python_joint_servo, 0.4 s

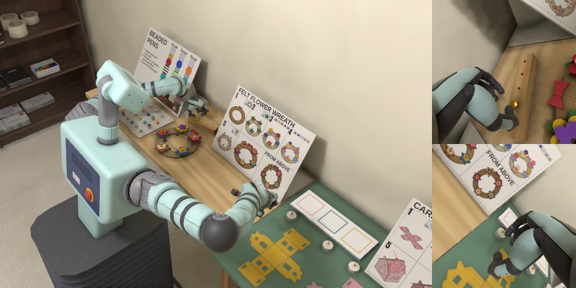R joints 76 118 -83 133 75 -38 57, 423 -386 112, 1 0 -100, 99 10 1, 21, tips 13 16 91, 14 63 91, 5 37 62. L joints 54 55 -33 90 85 -73 25, 617 246 49, 0 0 -100, -87 50 0, 15, tips 14 -20 91, 14 -59 92, 5 -36 62. Torso joints 174. Base. Camera -312 -992 1253, 48 57 -66, 77 -64 0
right.servo_j([1.327, 2.062, -1.451, 2.327, 1.306, -0.663, 1.001])
right.gripper.move(0.021)
right.move_thumb(0.013, 0.016, 0.091)
right.move_index(0.014, 0.063, 0.091)
right.move_middle(0.005, 0.037, 0.062)
left.servo_j([0.941, 0.964, -0.571, 1.565, 1.479, -1.280, 0.428])
left.gripper.move(0.015)
left.move_thumb(0.014, -0.020, 0.091)
left.move_index(0.014, -0.059, 0.092)
left.move_middle(0.005, -0.036, 0.062)
torso.move(0.174)
base.move(0.000, 0.000, 0.000)

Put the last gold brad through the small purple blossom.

right.move_index(0.014, 0.063, 0.092)
left.servo_j([0.924, 0.958, -0.571, 1.561, 1.459, -1.259, 0.415])
left.move_thumb(0.014, -0.019, 0.091)
